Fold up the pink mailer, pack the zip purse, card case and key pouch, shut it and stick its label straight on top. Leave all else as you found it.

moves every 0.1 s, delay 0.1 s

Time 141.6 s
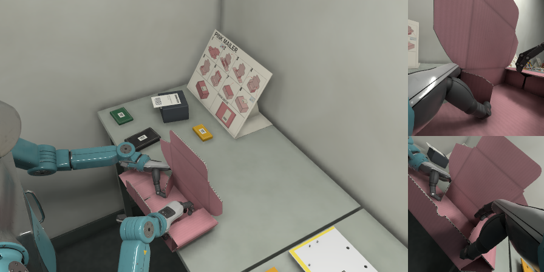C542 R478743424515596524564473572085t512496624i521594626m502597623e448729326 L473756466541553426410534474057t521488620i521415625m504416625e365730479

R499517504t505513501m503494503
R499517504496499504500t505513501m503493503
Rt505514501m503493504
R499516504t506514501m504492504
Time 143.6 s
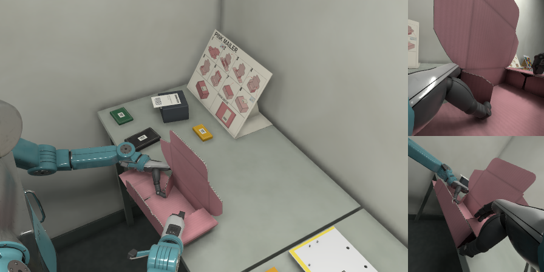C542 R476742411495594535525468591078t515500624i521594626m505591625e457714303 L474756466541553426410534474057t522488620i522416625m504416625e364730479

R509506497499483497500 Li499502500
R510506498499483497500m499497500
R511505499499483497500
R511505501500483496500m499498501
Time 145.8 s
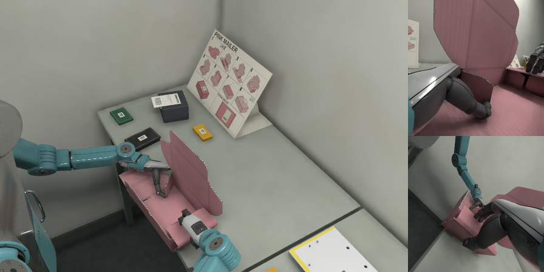C542 R489743413490592538452462579060t516515625i521590626m504590625e467709321 L474756466541553426410534474057t522488620i521416625m504416625e364730479

Rt499485500i500499499m500499500
Rt499484500i500501499m500501500
R501503500
Ri500499500
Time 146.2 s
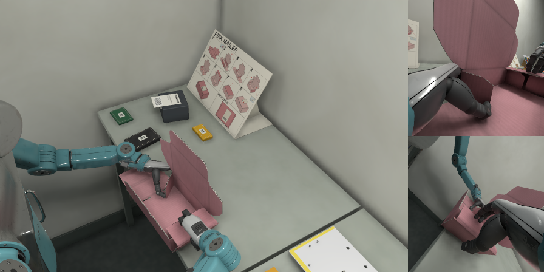C542 R489743413490592538452462579066t515508625i521589625m504589625e467709321 L474756466541553426410534474057t522488620i521416625m504416625e364730479

hold
Rt500502500i500497500m500497500
Rt500504500i500496500m500499500 Li500501501
Rt500509500i500493501m500497500
R501503500t501513500i500490501m500495500
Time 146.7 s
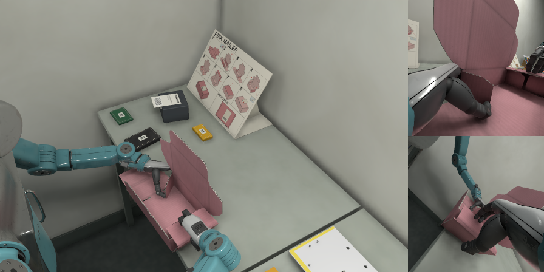C542 R489743413490592538452462579066t515507624i521588625m504589625e467709321 L474756466541553426410534474057t522488620i521416625m504416625e364730479

Rt501512499i500489500m500494500 Li500502500
R501503500t501512498i500487499m500493499
Rt499493500i500499500m500498500
Ri500498500m500499500
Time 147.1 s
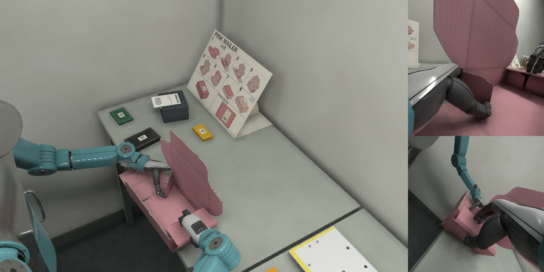C542 R489742413490592538452462579046t516522623i521583625m504582625e467709321 L474756466541553426410534474057t522488620i521416626m504416625e364730479

R501504499t499490501
Ri501497500
hold
Ri501496500
Rm500499501
Ri500495500
R501504500 Li500502499
Rm501499500
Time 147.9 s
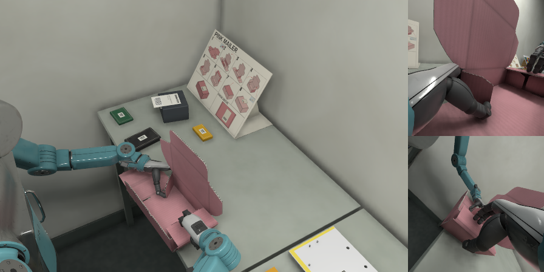C542 R489742413490592538452462579056t515512624i521583625m504583626e467709321 L474756466541553426410534474057t522488620i521416625m504416625e364730479

R499504503
R497503506i500495500
R494502509m500499500
R492502511i500499500m499500500
R491503513
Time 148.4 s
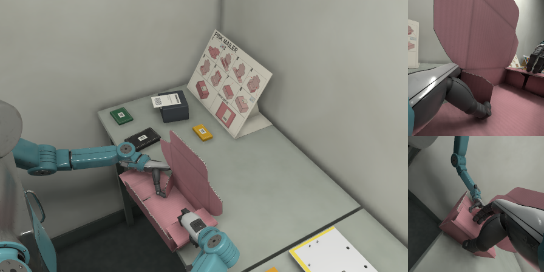C542 R488742415490592538452462579054t515512624i521579625m505582625e467709322 L474756466541553426410534474057t522488620i521416625m504416625e364730479

R492504512i500502500
R494505509i500502500 Li500501501
R497508506i500502500
R499509504i500502500
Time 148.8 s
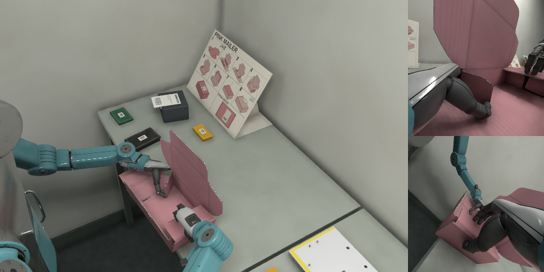C542 R485742419490592537452463579055t515511624i521580625m504582625e467710324 L474756466541553426410534474057t522488620i521416625m504416625e364730479

R500508502
Ri500501500
Rt501501500
Rm501500500
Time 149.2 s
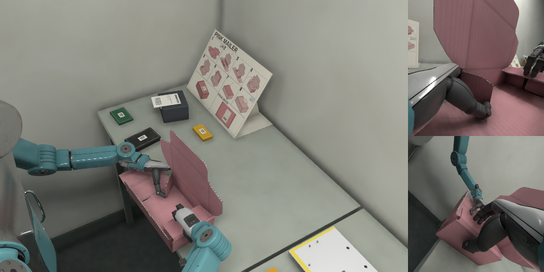C542 R484744420490592538452462579057t515511624i521582625m504583625e466711325 L474756466541553426410534474057t522488620i521415626m504416625e364730479

Rt501502500
R501505501 Li501502500
R500504502
R500503503
R499503503i500500501
R499502503m500499501
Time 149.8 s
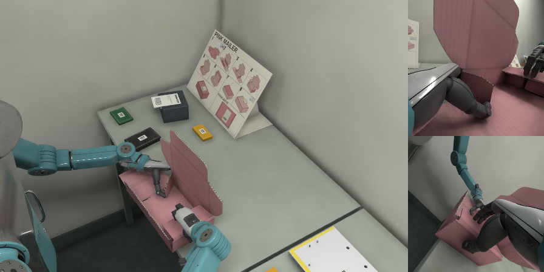C542 R484744421490592538452463579058t515510624i521582625m505583625e466711325 L474756466541553426410534474057t522488620i522416626m504416625e364730479

hold
Rt500505500i500498500m500499500 Li500502499
R500503502t500509499i500496499m500498499
hold
R500503502499500500500t501509500
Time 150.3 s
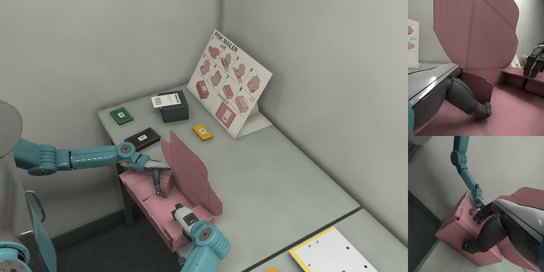C542 R483744421491592537452463579058t515509624i521582626m504582625e466711325 L474756466541553426410534474057t522488620i521416625m504416625e364730479

R501504503497499498500t501508500 Li499502500
R502506504495499495500e505493503
R502508503494499494500
R502511503494499494500
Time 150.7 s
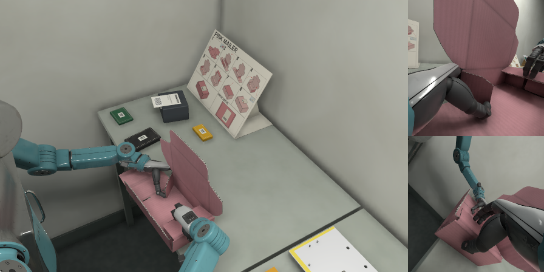C542 R484744421494594534450468580058t516509624i521582625m505582624e467710326 L474756466541553426410534474057t521488620i521416625m504416625e364730479

R502502501500500501500 L502502501500500500500i500502501
R501502501
L501503502t471508495i501502501
hold
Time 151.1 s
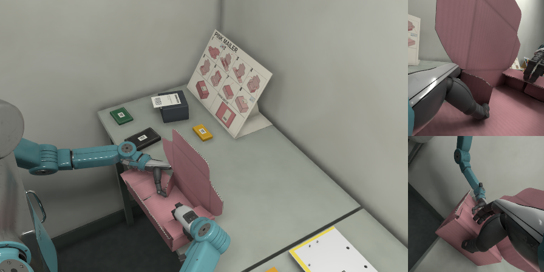C542 R484744421493594534449468580056t516511624i521582625m505582625e468709326 L474755466541550424409531472058t516489621i520416626m504416625e365730480

hold
hold
R500502501499500499500 L499508501
Ri500496500 L499510501507501499500
